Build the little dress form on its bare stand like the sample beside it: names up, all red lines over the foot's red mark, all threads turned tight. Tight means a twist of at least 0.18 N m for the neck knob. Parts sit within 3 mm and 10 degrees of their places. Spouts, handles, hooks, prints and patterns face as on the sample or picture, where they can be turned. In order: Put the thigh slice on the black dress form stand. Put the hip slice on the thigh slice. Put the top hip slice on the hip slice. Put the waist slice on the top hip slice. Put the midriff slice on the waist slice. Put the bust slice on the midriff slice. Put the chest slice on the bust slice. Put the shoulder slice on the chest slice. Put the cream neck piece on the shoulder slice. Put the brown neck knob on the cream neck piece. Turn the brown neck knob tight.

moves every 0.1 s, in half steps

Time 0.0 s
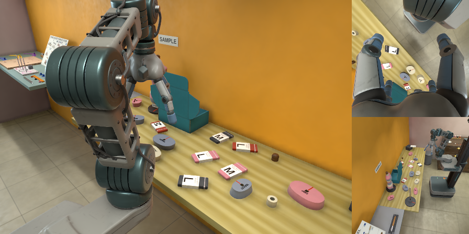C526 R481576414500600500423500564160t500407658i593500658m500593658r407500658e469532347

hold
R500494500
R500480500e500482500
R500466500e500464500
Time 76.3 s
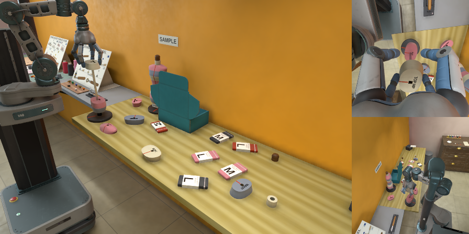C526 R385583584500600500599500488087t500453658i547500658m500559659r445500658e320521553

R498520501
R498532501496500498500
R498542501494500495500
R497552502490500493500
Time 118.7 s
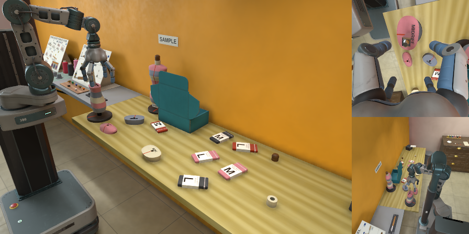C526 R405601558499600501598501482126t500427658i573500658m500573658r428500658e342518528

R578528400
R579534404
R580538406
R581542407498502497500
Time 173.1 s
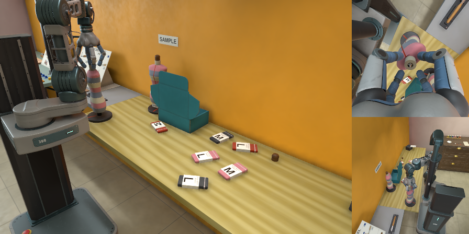C526 R392583575500600500587500550055t500463658i537500658m500537657r463500657e389518503

R516454496500494500500t500501500i499500500m500499500r501500500
R541466492500490500500t500506498i491500497m500491497r509500497
R566486489500484500500t500501500i499500500m500499500r501500500
R587518487500478500500t500507498i489500497m500489497r511500497
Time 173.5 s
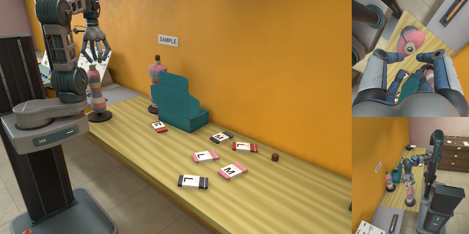C526 R403578574500600500581500558047t500466657i533500656m500533656r467500656e390518503

R599546488500474500500t500499501i501500501m500501501r499500501
R597572487499470498500i502500501m500502501r498500501
R588588489500466497500
R573590492502468499500
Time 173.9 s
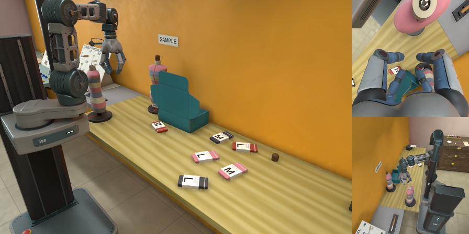C526 R423594571500600500566501575048t500466657i533500657m500533657r467500657e395518505

R561582493502472499500
R545562495500478497500
R528540497500486497500
R512520499
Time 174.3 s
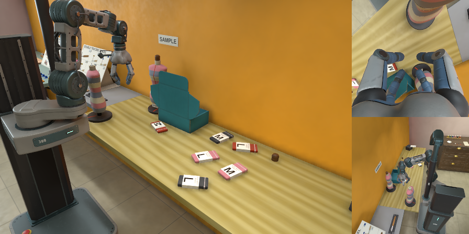C526 R432605571500600500555500583049t500466657i534500657m500534657r466500657e400519509

hold
hold
hold
hold
R500500500500498500500
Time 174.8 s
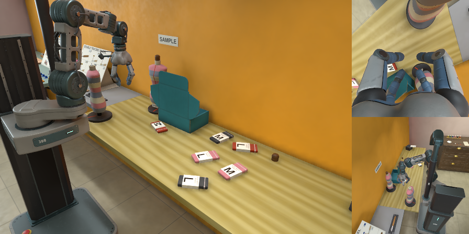C526 R432606571500600500555500584049t500466657i534500657m500534657r466500657e400519510

R498498501
hold
hold
hold
hold
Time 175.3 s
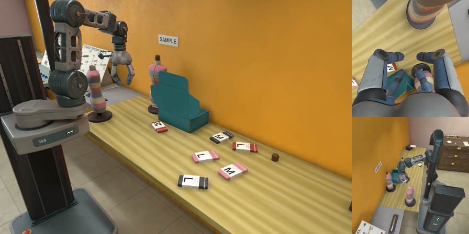C526 R432606571500600500554500584049t500466657i534500657m500534657r466500657e400519510

B503500500
B510500500
B517500501
B523500502
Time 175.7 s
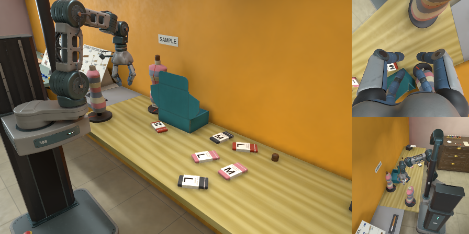C526 R434606569500600500554500584049t500466657i534500657m500534657r466500657e402519507

R500500500 B529500503
B536500503
B542500504
B547500505
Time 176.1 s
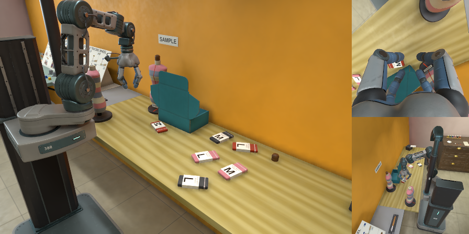C526 R444606557500600500553500585049t500466657i534500657m500534657r466500657e413519496

B551500505
B556500505
B560500505
B563501506
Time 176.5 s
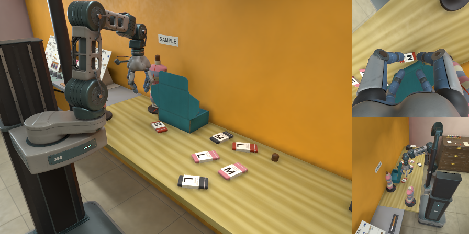C526 R460606540500600500552500585049t500466657i534500657m500534657r466500657e430519478

B566501506
B568500505
B569500504
B570500506
